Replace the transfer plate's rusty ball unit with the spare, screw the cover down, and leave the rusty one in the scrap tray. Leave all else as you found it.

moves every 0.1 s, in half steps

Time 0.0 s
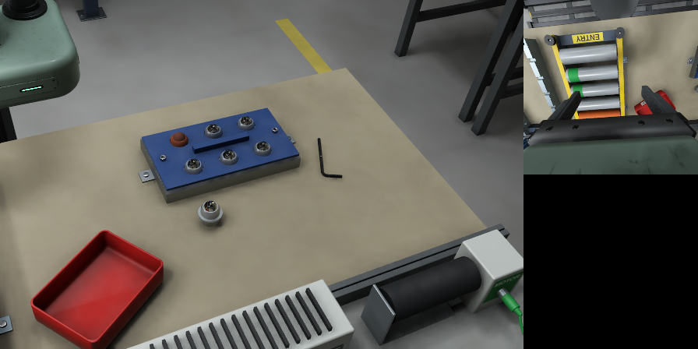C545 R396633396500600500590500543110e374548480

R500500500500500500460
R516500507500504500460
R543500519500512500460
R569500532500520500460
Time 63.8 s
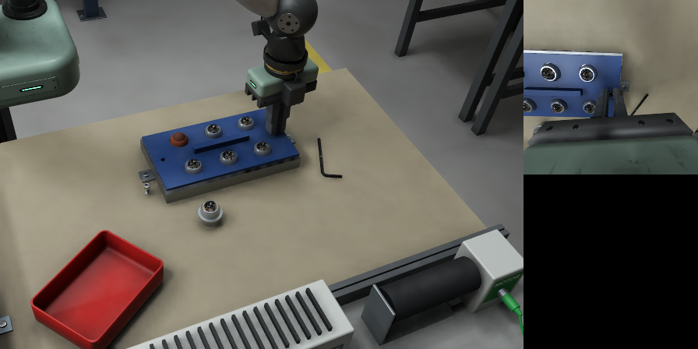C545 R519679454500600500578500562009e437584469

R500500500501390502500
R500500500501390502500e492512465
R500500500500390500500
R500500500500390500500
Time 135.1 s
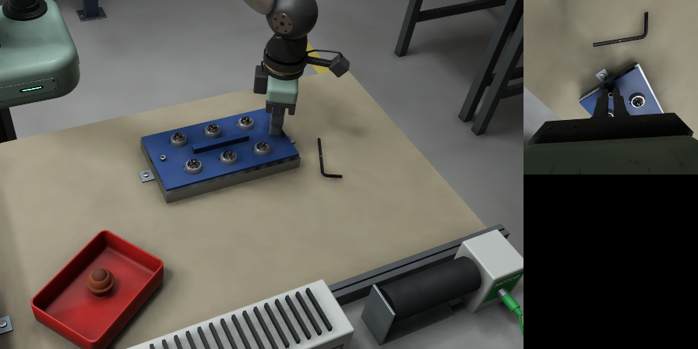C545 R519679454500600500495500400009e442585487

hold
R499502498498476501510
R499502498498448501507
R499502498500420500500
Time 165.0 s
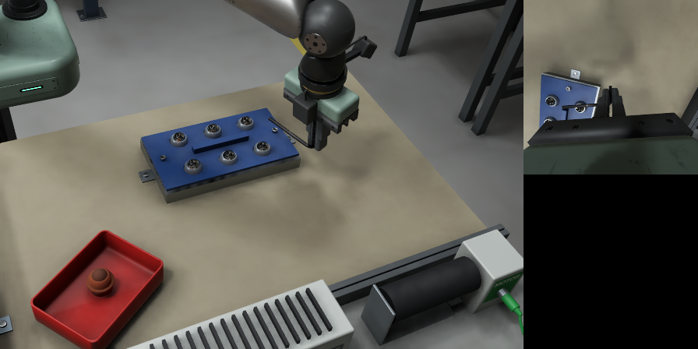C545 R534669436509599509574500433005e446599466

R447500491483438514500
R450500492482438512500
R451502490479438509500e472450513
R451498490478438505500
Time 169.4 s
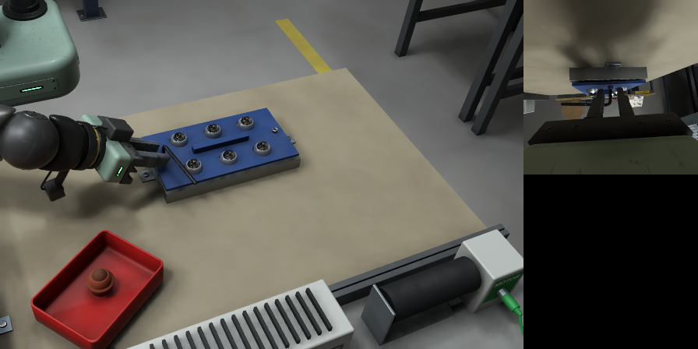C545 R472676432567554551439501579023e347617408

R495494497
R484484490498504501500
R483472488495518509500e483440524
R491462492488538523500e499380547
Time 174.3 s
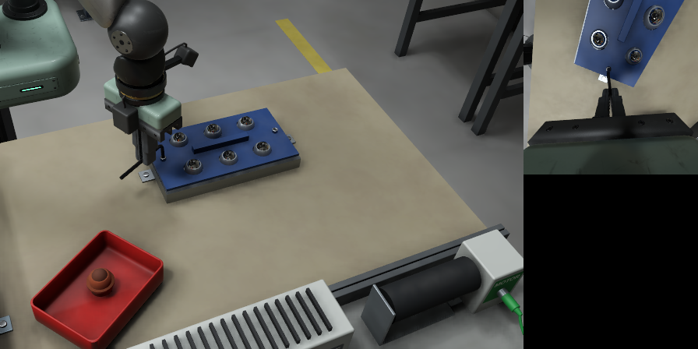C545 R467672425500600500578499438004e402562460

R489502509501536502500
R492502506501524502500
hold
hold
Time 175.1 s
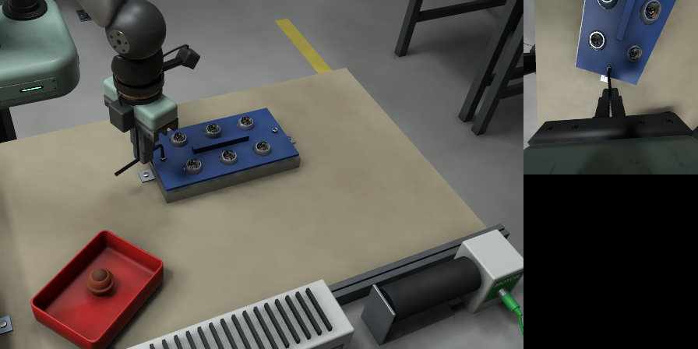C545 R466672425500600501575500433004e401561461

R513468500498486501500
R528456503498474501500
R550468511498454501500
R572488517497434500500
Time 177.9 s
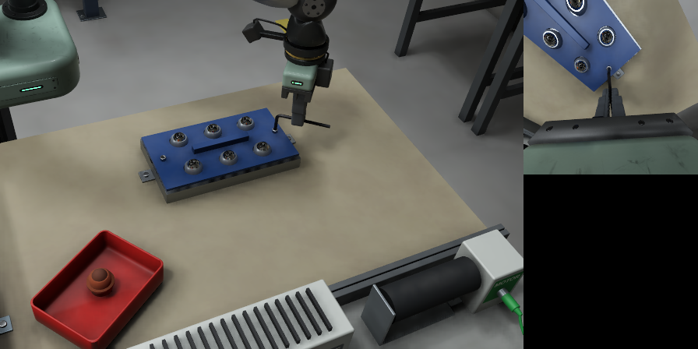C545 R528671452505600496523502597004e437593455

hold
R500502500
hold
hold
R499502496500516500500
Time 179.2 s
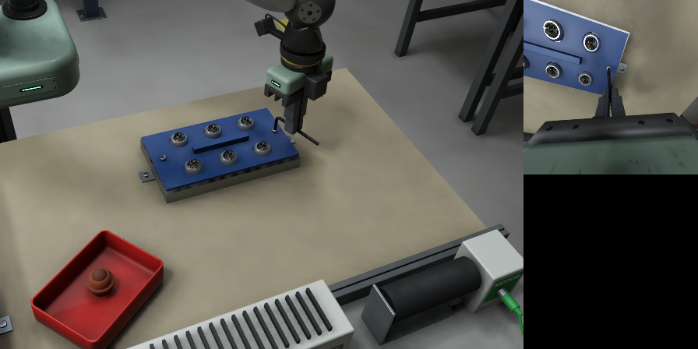C545 R526672448503600494571502570004e437591458

R492502493500536500500
R491502495500536500500
R491502495500536500500
R489502496500536500500
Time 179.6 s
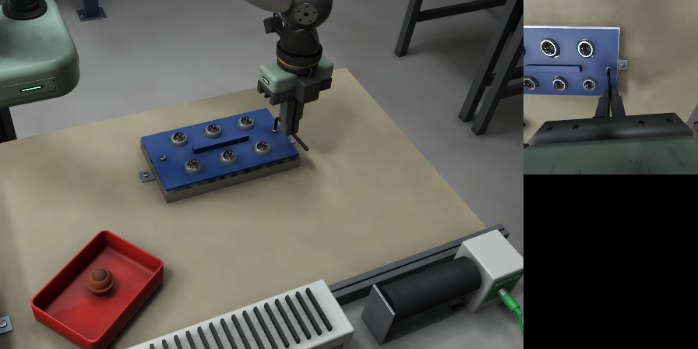C545 R524672446502600493587502549004e436589459

R489502496500536500500
R489502496501536502500
R488502497500536503500e498498501
R488502497498538501500
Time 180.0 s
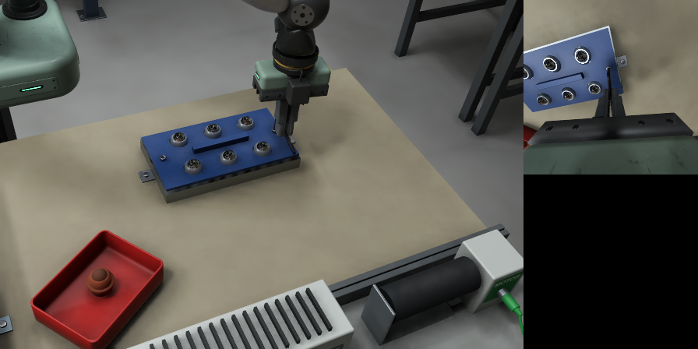C545 R521672445500600493597502525004e436588460

R488502497500538500500
R487502500501538502500
R487502500501538502500
R487502500500538500500
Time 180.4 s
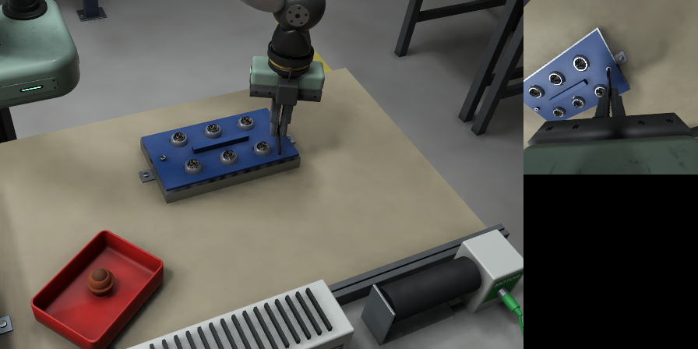C545 R519672445498600494600501498004e435586461

R486502501500538500500
R487502503501538502500
R487502503500536503500
R491502502500524503500
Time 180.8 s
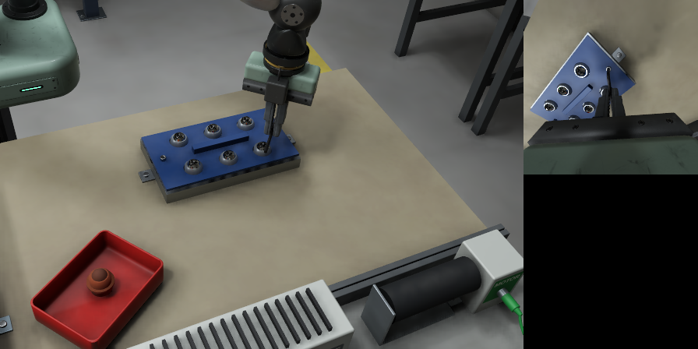C545 R517672445497600494597501474004e434584463

R494502502501510502500
hold
hold
R502502499501488502500
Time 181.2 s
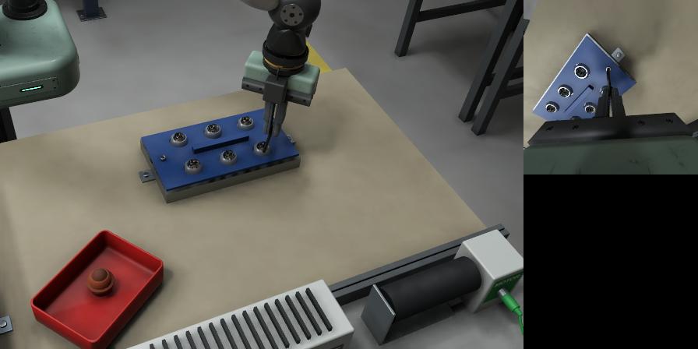C545 R517672445497600494596501474004e434584463

R504500499501476502500
R504494499501482502500
R503486500500490500500
R503472510500482503500
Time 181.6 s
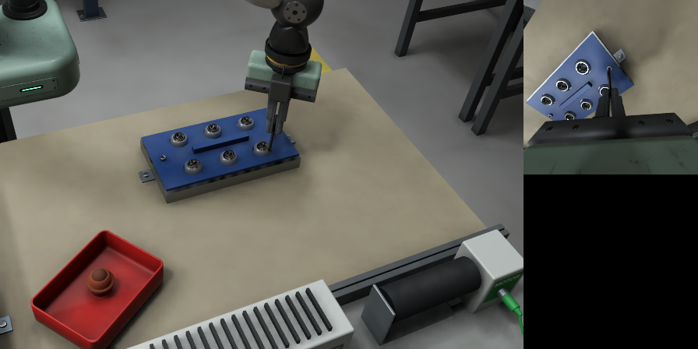C545 R517670445497600494599502486004e434584463

R502464522502466506500
R506474533502446509500
R508490539500434510500e511510504
R507500543498428514500
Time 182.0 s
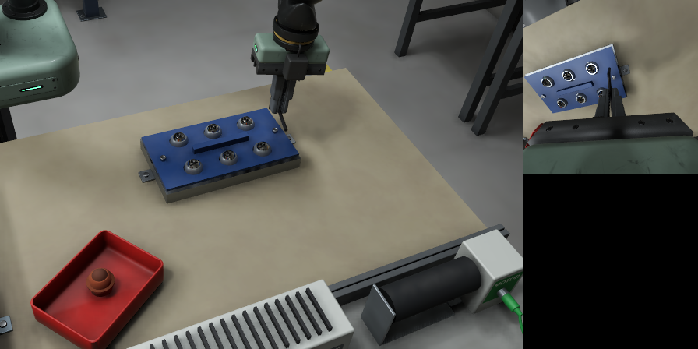C545 R519666453492599492595510529004e435585464

R505500542497428512500
R508498542496428511500
R508500542493428511500
R508500542493426511500
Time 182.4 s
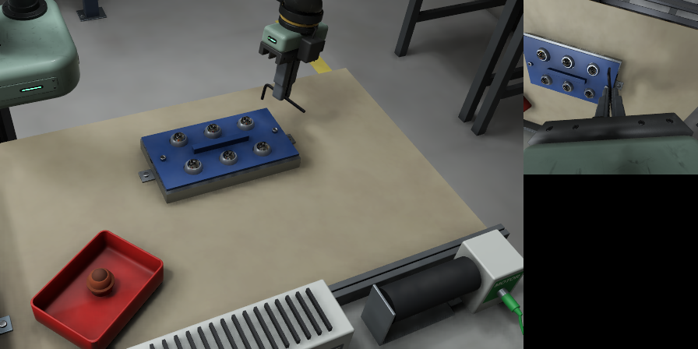C545 R520666462490598483565519574004e438586468

R509500544492426509500
R508500542491428508500
R508500542489428506500e496490514
R508498539488428504500e492486509
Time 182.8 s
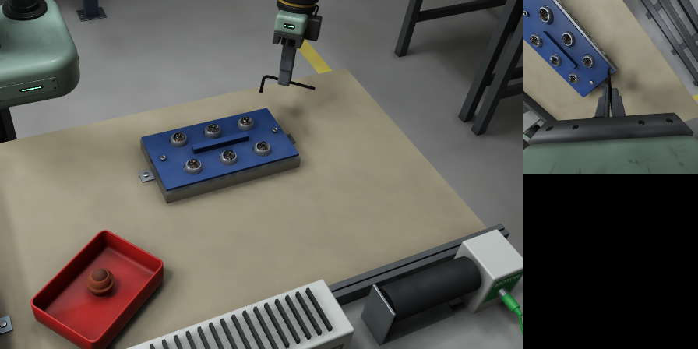C545 R522665472498596472515528595004e438584472

R511500540487428503500e490484510
R511504542484428500500
R508514539482430497500
R508534532474442493500
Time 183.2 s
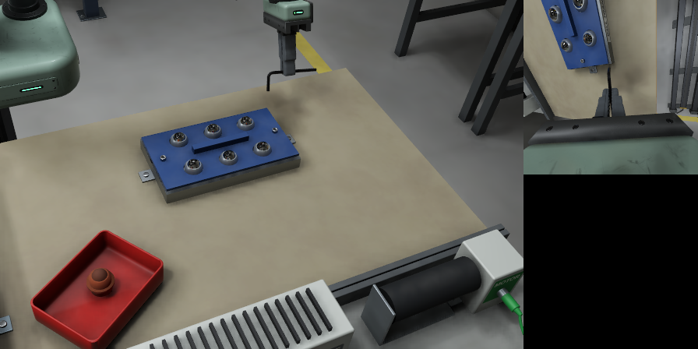C545 R524668480516591463466541585004e436580475

R509554524467458488500
R506560513468478485500
R500552503473494486500
R497538503485500491500
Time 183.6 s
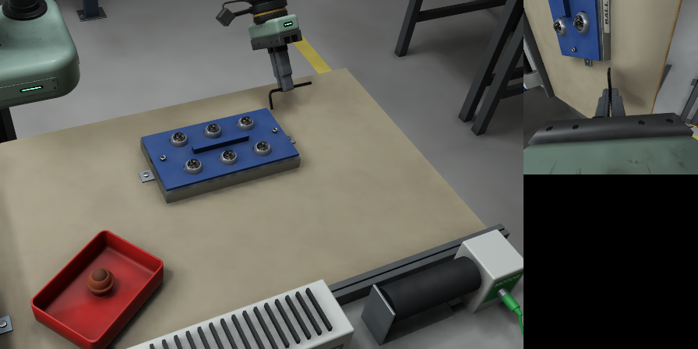C545 R525680483531579447459561568004e438580484

R497526505
R495518507
R495516509
R495518509
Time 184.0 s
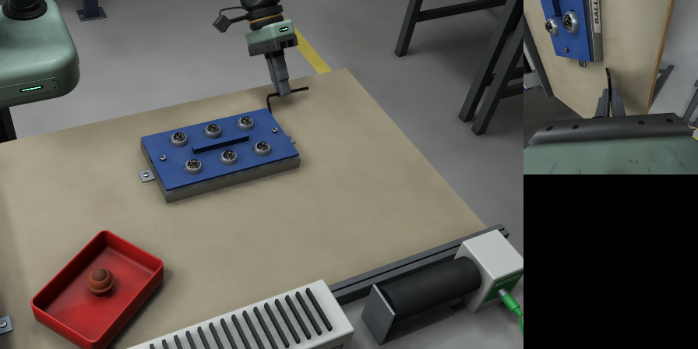C545 R524683484532578446460562567005e440582486

R495518507507500502500
R495514504527502514500
R497508500548502528500e496520418
R500506500556500532500e498536402
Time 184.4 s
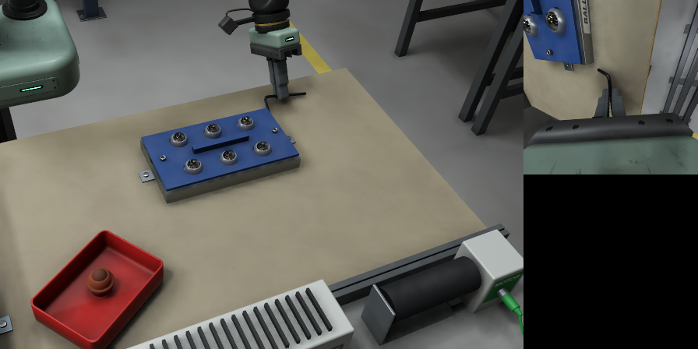C545 R523685485519592466453539579005e440584478

R500508503558500531500
R498508504551500528500
R498506501542500523500
R498506501524500514500
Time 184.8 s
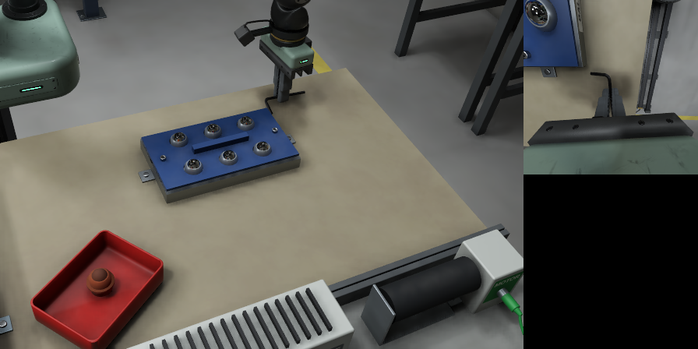C545 R523686486501600498450502586005e441594462

hold
hold
R500494500
R500480500501498502500
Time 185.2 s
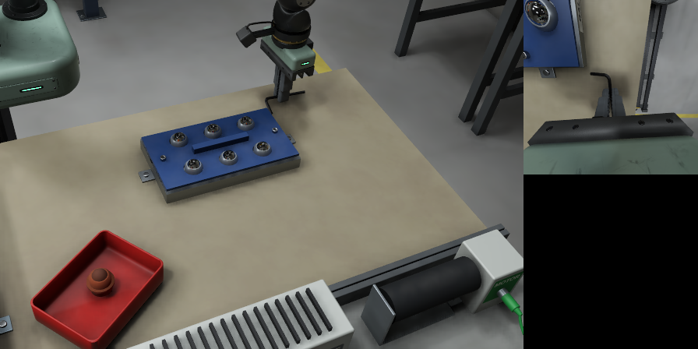C545 R523685486500600500449500586005e442596461

R500456500500488500500
R500440497500478500500
R508436478500466500500
R519442454500458500500
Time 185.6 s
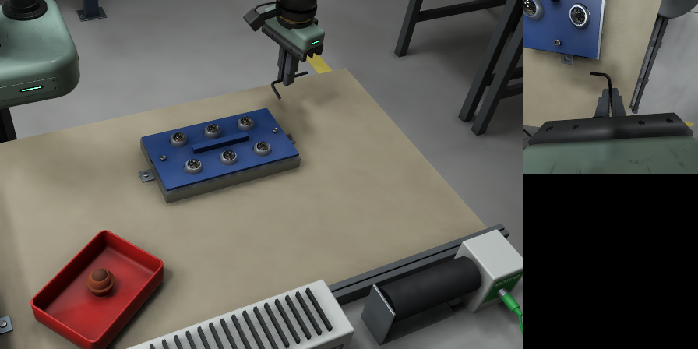C545 R524673482500600500433500574005e439592460

R529464431500456500500
R537488412498456501500e516548475
R539500402500456500500
R539504402500456500500
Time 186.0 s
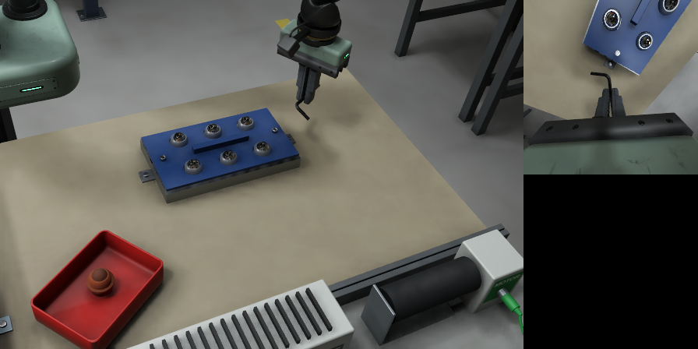C545 R532670463500600501412500548005e442601456

R541500403499456498500
R540508409499456498500
R529536433499456498500
R515564465497456500500
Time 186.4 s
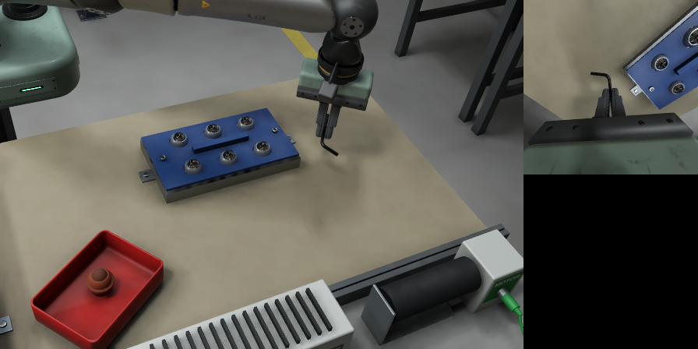C545 R539675446500600500401500517005e449615458

R506566485497462500500
R502552496500472500500
R500536500500486500500
R501524502
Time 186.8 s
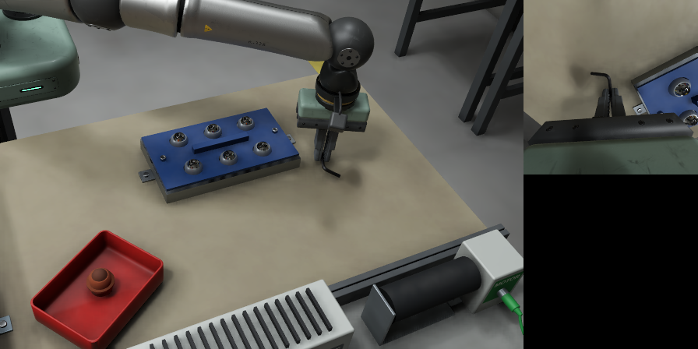C545 R540685445500600500400500499005e450621457

R500512500
R500506500
hold
hold
R500504500500500500520
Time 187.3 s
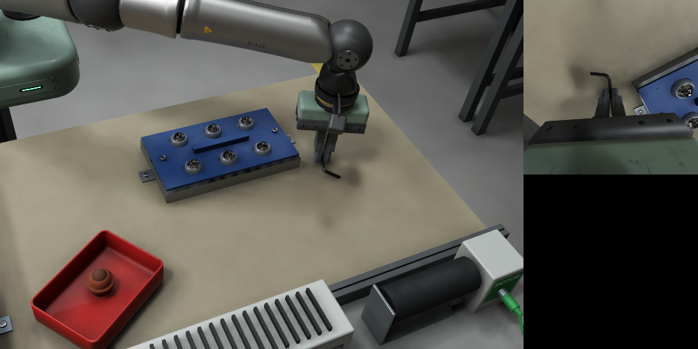C545 R540686445500600500400500499005e450622456

hold
hold
hold
R498488501
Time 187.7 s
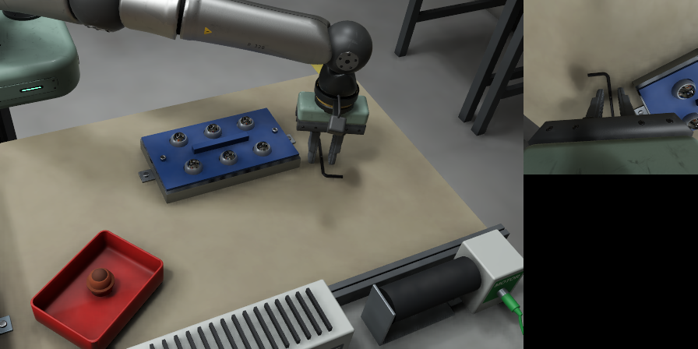C545 R540686445500600500400500499025e450622456

R498466501
R491442502
R479424506
R470414511e469440481
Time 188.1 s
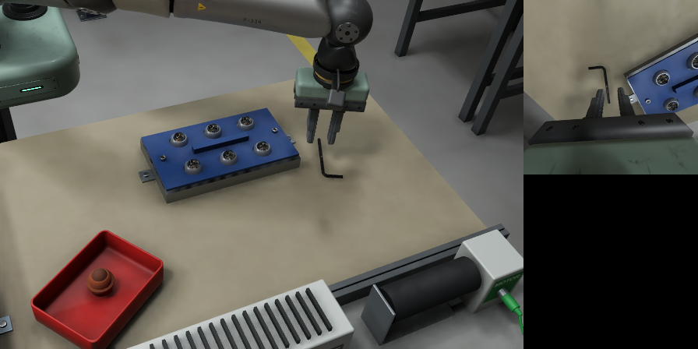C545 R537673446500600500400500499025e447614455

R467412513
R470424511
R475440507
R485462507
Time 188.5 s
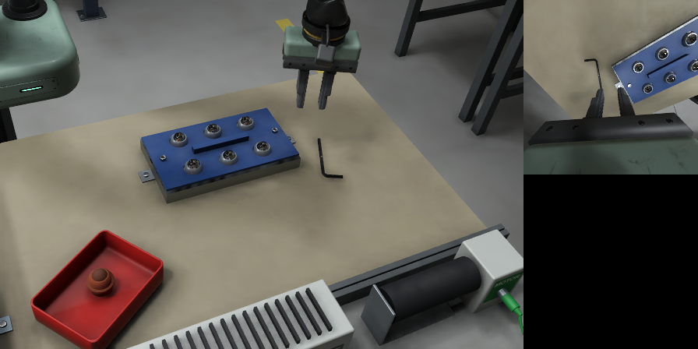C545 R531657448501600500400501499025e441602452

hold
R498498501
hold
hold
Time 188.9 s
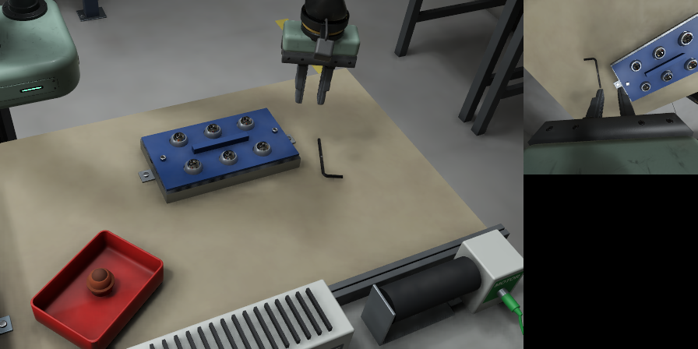C545 R530656449500600500400500499025e440601452

hold
hold
hold
hold
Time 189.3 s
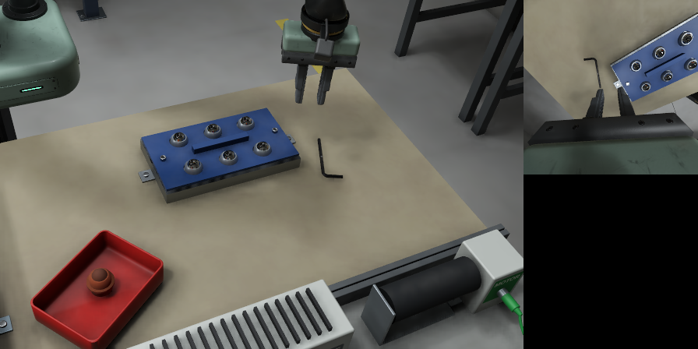C545 R530656449500600500400500499025e440601452

done
